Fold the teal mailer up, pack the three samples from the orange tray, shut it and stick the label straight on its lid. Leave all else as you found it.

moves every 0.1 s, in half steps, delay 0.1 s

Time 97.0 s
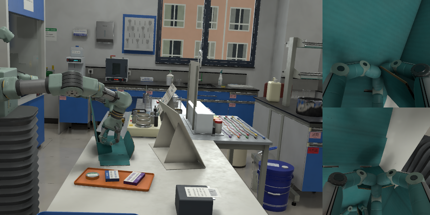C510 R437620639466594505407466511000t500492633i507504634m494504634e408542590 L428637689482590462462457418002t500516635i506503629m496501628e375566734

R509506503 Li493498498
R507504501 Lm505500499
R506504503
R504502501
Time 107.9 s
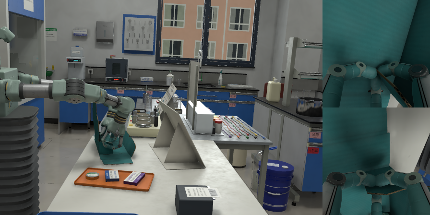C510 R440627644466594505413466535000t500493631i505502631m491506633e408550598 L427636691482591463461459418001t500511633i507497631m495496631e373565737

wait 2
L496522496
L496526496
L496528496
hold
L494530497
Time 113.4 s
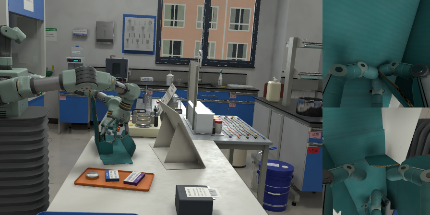C510 R445610645466594505413467536037t500473633i523513633m477513633e422536590 L427636691482591463462459417001t500512634i506499630m494499630e379565748

R462500491500502500500 L457528487 B516497504
R462500491 L459528488497502503500 B516496503
R462498491500502500500 L459528488 B516496503
R463498489 L462528488 B515497503
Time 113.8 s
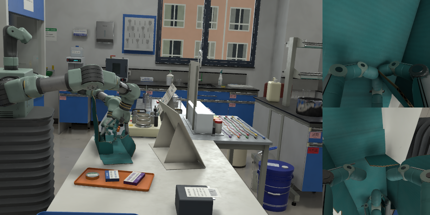C510 R445611645466594505413467536037t500473633i523513633m477513633e431533584 L427636691483591464461460417001t500512634i506499630m494499630e383565753

R466500492e500504477 L464528488496502504500 B514497503
R467498494 L466528489 B513497502
R472500495 L469528489 B511498502
R476500493500502500500 L471528489 B510498502
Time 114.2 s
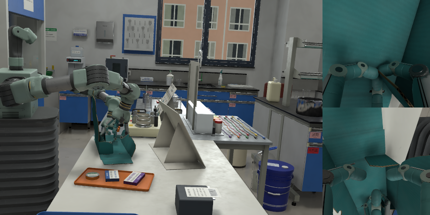C510 R445611645466594505413466535037t500473633i523513633m477513633e437533581 L427636691482591463462459417001t500512634i506499630m494499630e385565756

R477498495 L474528489497502503500 B509498502
R483498495 L477528489 B507498502
R489500495 L481528490 B505499501
R490500496 B503499501
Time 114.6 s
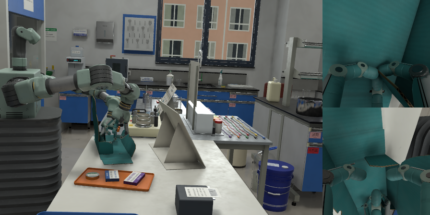C510 R445611645466594505413467536037t500473633i523513633m477513633e440533580 L427636691482591464461460417000t500512634i506499630m494499630e386565758

L489528492
L490528493
hold
hold
R530510498501486490500t500498500i502501500m498501500
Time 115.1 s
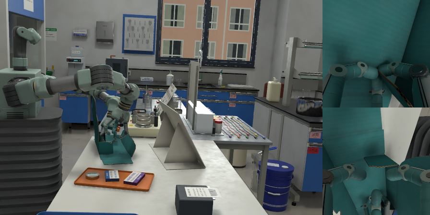C510 R445611645466594505413467536037t500473633i523513633m477513633e440533580 L427636691483592464461460417000t500512634i506498630m494498630e387565758

R559522496501474479500t500496500i503502500m497502500
R583530494501464470500t500495500i504502500m496503500
R586532494499460469500t500497500m497502500
R583530494498462470500t500496502i504502502m496502502
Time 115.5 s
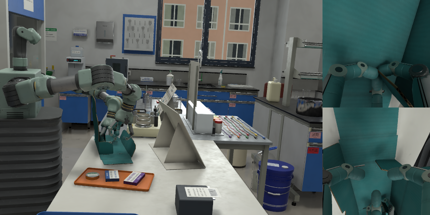C510 R453614644475597502406475524043t500470633i526515633m475515633e441533582 L427636691483591464461460417000t500512634i506499630m494498630e386565758

R573528496498466473500
R549518495498476482500t500498501
R524508495
R507500498
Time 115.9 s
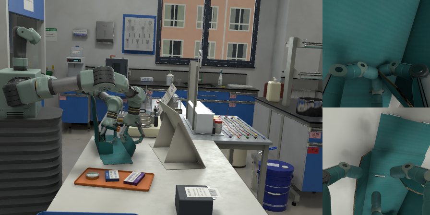C510 R466619644490599497401490504051t500467634i529517635m471517634e441535587 L427636691483591463461460417000t500512634i506499630m494498630e386565758

hold
hold
Rt500500501
hold
hold
R500498500
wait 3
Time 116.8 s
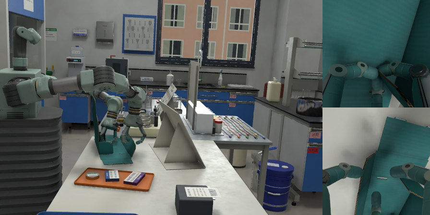C510 R467619644492600497400492503051t500467635i529517635m471517634e441535587 L427636691483591463461460417000t500512634i506498630m494498630e386565758

R500536497
R498572496
R491594492500498500500
R486584489503492500500
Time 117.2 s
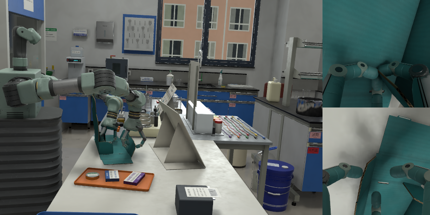C510 R467628643491600497400491502051t500467635i529517635m471517634e442541588 L427636691483591463461460417000t500512634i506499630m494498630e386565758

R477548483504476498500
R474516478508460497500
R477494475510442496500
R481490474510432496500
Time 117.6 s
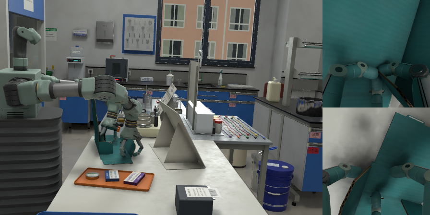C510 R463634640493600499402493482051t500467635i529517635m471517634e443543583 L427636691483591463461460417000t500512634i506498630m494498630e386565758

R488490475510430496500
R492492476510432496500
R497496477510432496500
R500496480510430496500
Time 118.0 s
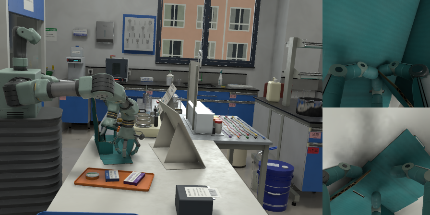C510 R462633636496600503418498443052t500466635i529517635m471517634e442541576 L427636691483591463461460417000t500512634i506498630m494498630e386565758

R502496480510428493500t500500499
R504496482510426493500
R504496482510428493500t500501499
R503494486510432493500
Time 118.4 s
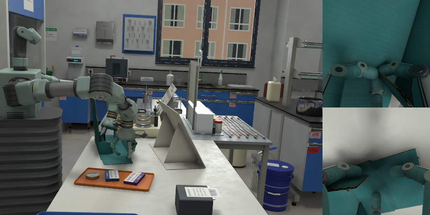C510 R462633633497600507450505414052t500465635i529517635m471517634e441541571 L427636691483591463461460417000t500512634i506498630m494498630e386565758

R500492489510434496500
R497490494510434496500e497498486
R494490503510434496500t500501500e497494492
R492488511510434493500
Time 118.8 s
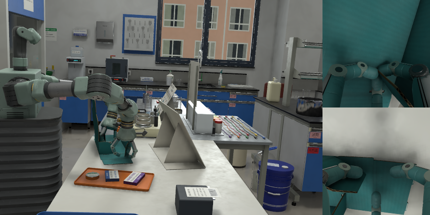C510 R462632632496599511482510402051t500466634i529517635m471517634e440541568 L427636691483591464461460417000t500512634i506498630m494498630e386565758

R486488526513434493500
R482486536513438493500
R478490551513454495500
R481494560513472498500t500498501 Li482508485m517508484
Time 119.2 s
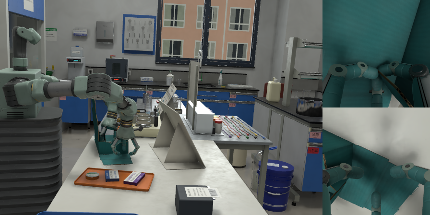C510 R460630637495598517520517404050t500468634i529517635m471517634e440540568 L427636691483592464461460417000t500512634i506498630m494498630e386565758

R487500563t500497501
R496502559
R504506551503500500500
R511510544
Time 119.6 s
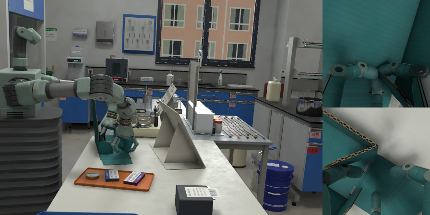C510 R458630647494598521528522406051t500466635i529517635m471517634e442542573 L427636691483591463461460417000t500512634i506498630m494498630e386565758

R519512538t500499500
R520514534
R516510524
R504502507
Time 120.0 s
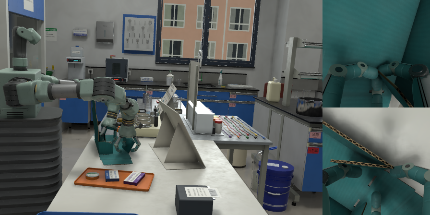C510 R461632654494597522528522407052t500465635i529517635m471517634e443545580 L427636691483591463461460417000t500512634i506498630m494498630e386565758

R490480476
R478458448
R477438431497500500500
R486426428496500499500
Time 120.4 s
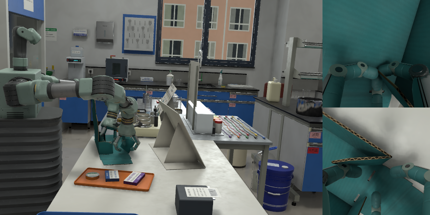C510 R459627648494597521528522407052t500465635i529517635m471517634e441541574 L427636691483591463461460417000t500512634i506498630m494498630e386565758

R497412439494500500500t500501500
R505406457494500500500
R512432511
R517470563497500500500
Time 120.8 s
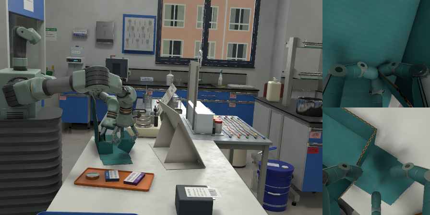C510 R459613640495598519528520406052t500466635i529517635m471517634e439533567 L427636691483591464461460417000t500512634i506498630m494498630e386565758

R522502604
R522512618
R522512618
R521516611
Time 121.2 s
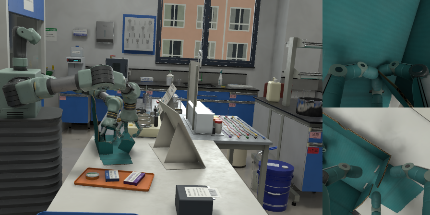C510 R463613657494598518528519406051t500466635i529517635m471517634e441533581 L427636691483591463461459417000t500512634i506499630m494498630e386565758

R514538578
R505564538e505546552
R490570504
R473558491
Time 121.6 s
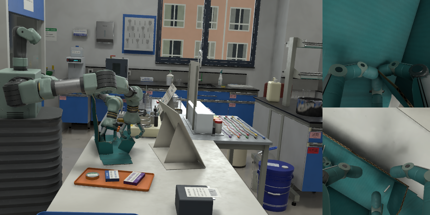C510 R464620670494598518528518406051t500466635i529517635m471517634e441539597 L427636691483591463461459417000t500512634i506499630m494498630e387565758

R463538487
R459524485
R460512487
R464506488i499500500
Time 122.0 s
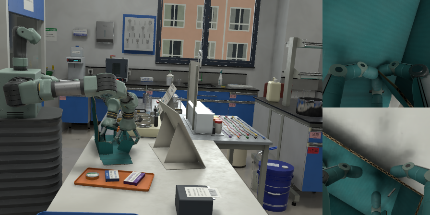C510 R458627668495598518528519406052t500466635i531517635m471517634e442542595 L427636691483591463461460417000t500512634i506498630m494498630e386565758

R477502492
R490498496
R513492501i497501499
R530478506
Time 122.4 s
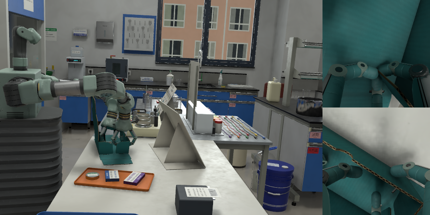C510 R455628667495598518528519406052t500466635i531517635m471517634e442541593 L427636691483591463461460417000t500512634i506498630m494498630e386565758

R537446511
R533418509
R520426505i500499500
hold
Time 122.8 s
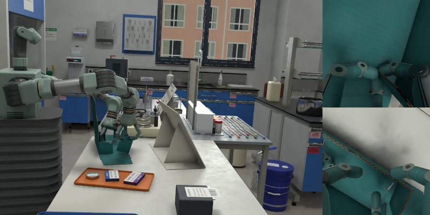C510 R461618669495598518528519406051t500466635i529518634m471517634e442538595 L427636691483591463461460417000t500512634i506499630m494498630e386565758

hold
hold
hold
R488498449497500500500
R477498400
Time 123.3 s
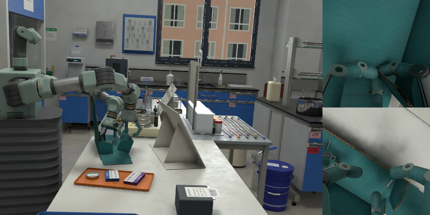C510 R461615669495598518528519406051t500466635i529517634m471517634e441536595 L427636691483591463461460417000t500512634i506498630m494498630e386565758

R476500358496500499500
R483508348494500497500
R494524350493500499500e484494390
R501540357
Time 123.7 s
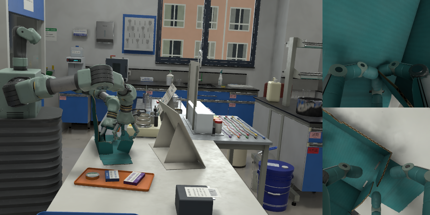C510 R458616649496599516528516405051t500466635i529517634m471517634e440532577 L427636691483591464461460417000t500512634i506498630m494498630e386565758

R501558363494500500500
R496568369
R491568383e478550413
R488560403497500500500e479550424
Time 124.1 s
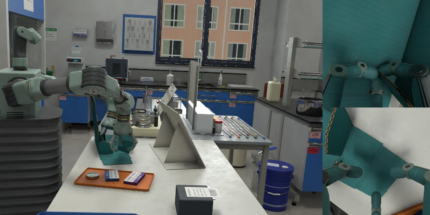C510 R458626622496599513528513405051t500466635i529517634m471517634e436537554 L427636691483591463461460417000t500512634i506498630m494498630e386565758

R492540439e486538454
R495520470
hold
hold
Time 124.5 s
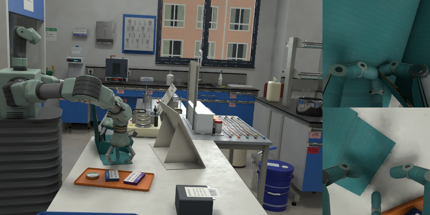C510 R457633612496599512528513405051t500466635i529517634m471517634e434542548 L427636691483592464461460417000t500512634i506498630m494498630e386565758

hold
R499510504
R499520507
R499524507
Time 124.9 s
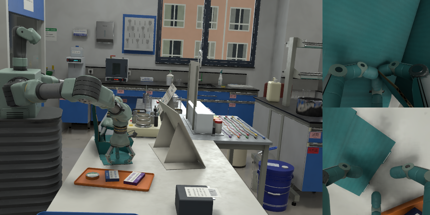C510 R457634612497599512528512405051t500466635i529517634m471517634e434543548 L427636691483591464461460417000t500512634i506498630m494498630e386565758

R499516507
R497508509
R497502509
R496502507i501500501
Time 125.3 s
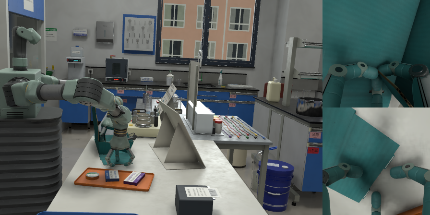C510 R457636613497599512528512405051t500466635i529517634m471517634e435544549 L427636691483591464461460417000t500512634i506498630m494498630e386565758

Rm499500501
hold
hold
R499502501
R499502504
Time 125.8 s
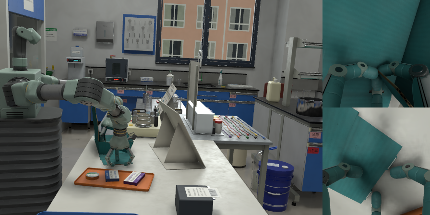C510 R456636614497599512528512405051t500466635i529517634m471517634e435544550 L427636691483591463461460417000t500512634i506498630m494498630e386565758

R497502506m498500502
R497502509
R497502509
R496502510i502500502
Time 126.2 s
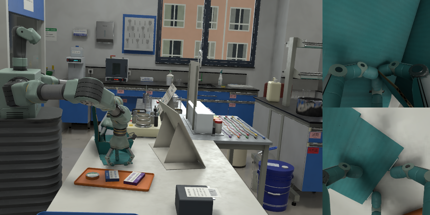C510 R456636615497599512528512405051t500466635i529517635m471517635e435544551 L427636691483591464461460417000t500512634i506498630m494498630e386565758

hold
Ri502499501
R497504506i502498501m498498501
R497504506i502497501
Rm497497501
hold
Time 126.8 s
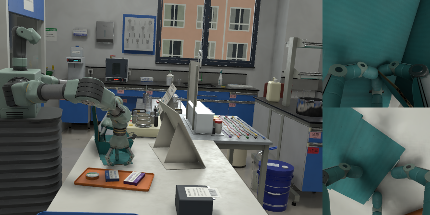C510 R456636615497599511528512405052t500466635i529518635m471518635e436544551 L427636691483592464461460417000t500512634i506498630m494498630e386565758

Ri502496501
Rm497496501
Ri502495500
R497500506m497495501
R497496506i502494500
R497492506
R497488506i502494500m497495500
R497484509
R496480510
R495476511
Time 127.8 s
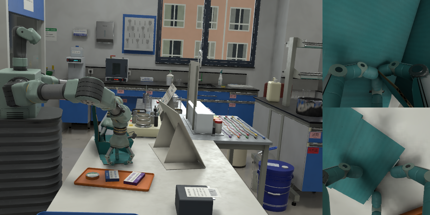C510 R456635615497599511528512405052t500466635i530518635m471518635e435542551 L427636691483592464461460417000t500512634i506498630m494498630e386565758

R496474513i502494499
R493470516m497495499
R493468519
R492466523m498495500
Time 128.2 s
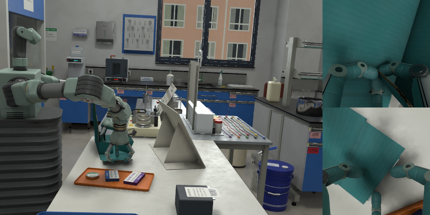C510 R456630616497599512528512405052t500466635i530517635m470517635e435540551 L427636691483592464461460417000t500512633i506498630m494498630e386565758

R492468526m498495500
R492468528
R489470531
R489474534i501495500
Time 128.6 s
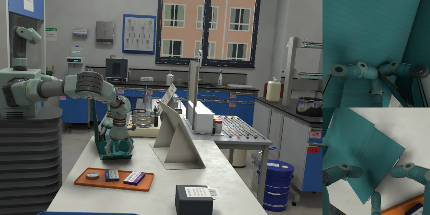C510 R455625619497599511528512405052t500466635i530517635m470517634e435537552 L427636691483592464461460417000t500512633i506498630m494498630e386565758

R488478538
R487482540m499496501
R487486540
R487490540m499498502
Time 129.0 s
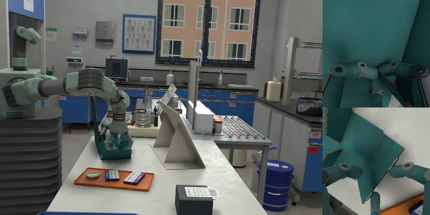C510 R454621624497599511528512405051t500466635i530515634m470515634e436535556 L427636691483592464461460417000t500512634i506498630m494498630e386565758

R489492531i500499501
R501490490510498504500
R512488445520498505500m501500500
R521504415530500509500i499500500
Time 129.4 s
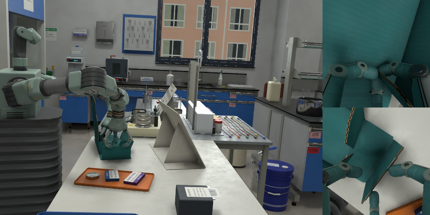C510 R452619629496599512528513405051t500466635i530514635m469513636e436534559 L427636691483591463461459417000t500512634i506499630m494498630e386565758

R521524415533500509500t500501499i499502500m501503500
R518544432530500509500t500503498i496501498m504501499
R515552453524500507500t500505498i493499498m507499498
R508538474516500504500t500500499i500502500m500502500
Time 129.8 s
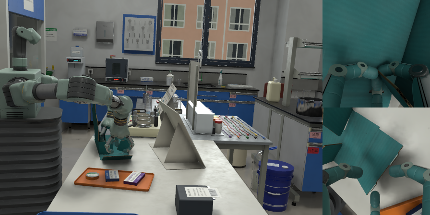C510 R455622615491595530527531409050t500467634i529515635m470515636e429543540 L427636691483592464461460417000t500512633i506498630m494498630e386565758

R504520487i501502500m499502499
R500504497i503502500
R500500500
hold
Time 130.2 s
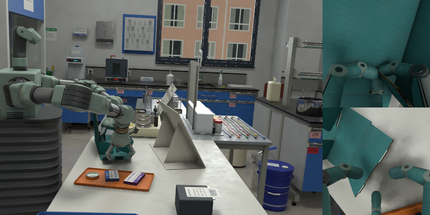C510 R457627612489592536527538412049t500468633i528516634m472516634e427548535 L427636691483591463461460417000t500512634i506498630m494498630e386565758

hold
hold
R500498503
hold
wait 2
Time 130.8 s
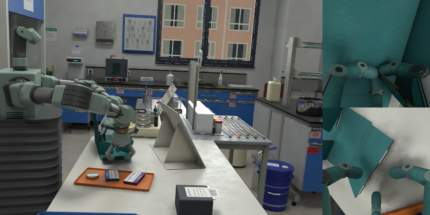C510 R457627612489593536527538411050t500467633i528516633m471517634e427548536 L427636691483591463461460417000t500512634i506498630m494498630e386565758

R499520504506500503500t500501500i499500500m501499500
R496538510511500503500t500503499i496498498m504497498
R492544520516500504500i497498499m503498498e504534504
R491530533518500504500i497498499m503498499e507534507
R488514544520500505500t500506498i492495496m508496496e506530508
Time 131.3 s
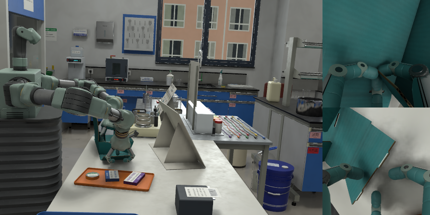C510 R456632614488590541526543413044t500469632i526515632m474515633e428552536 L427636691483591464461460417000t500512634i506498630m494498630e386565758

R487500548524500507500t500502500i496498500m504498500e504536507
R485490544530500509500i496498501m504498501e497536497
R488482536533500509500t500504501i498499502m502499502
R495484523t500504501i497498501m503498501
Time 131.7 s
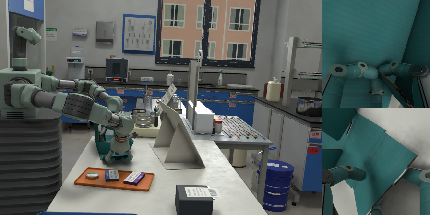C510 R453632623483582555524557422035t500472632i521512632m479512632e428559536 L427636691483591463461460417000t500512634i506498630m494498630e386565758

R496488513507500501500t500504500i496497500m504497500
Rt500504500i496497500m504497500
Rt500504500i496497500m505497500
Rt500504500i496497500m505497500
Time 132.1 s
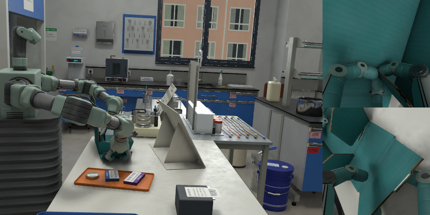C510 R453631625482578560523562425027t500477632i518510633m482510633e427559535 L427636691483591464461460417000t500512634i506498630m494498630e386565758

Rt500504500i495497500m505497500
Rt500504500i495497500m500500499
Rt500504500i495497499
Rt500504500i495497499
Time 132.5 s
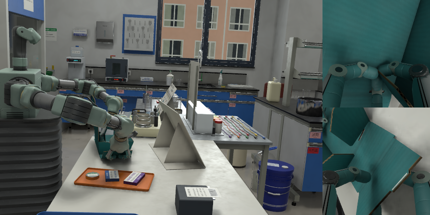C510 R453631625482578559523562425016t500483633i513508633m486508633e427559535 L427636691483591464461460417000t500512634i506498630m494498630e386565758

Rt500504500i495497499
Rt500504500i495497500
Rt500505500i495497500
R499498501499500499500t500505500i495497499
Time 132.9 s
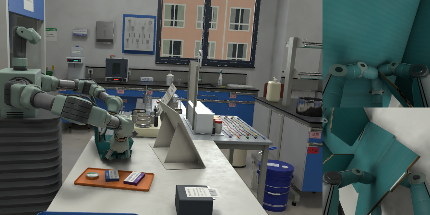C510 R453631625482578559523562425011t500487633i508506633m485509632e427559535 L427636691483591464461460417000t500512634i506498630m494498630e386565758

R496494507477502495500t500502500i496497499
R495488514453502488500t500503497i494495494m506497497
R492482526429502482500t500507493i489491488m511493492
R491480530419500478500t500510491i485489484m515491489
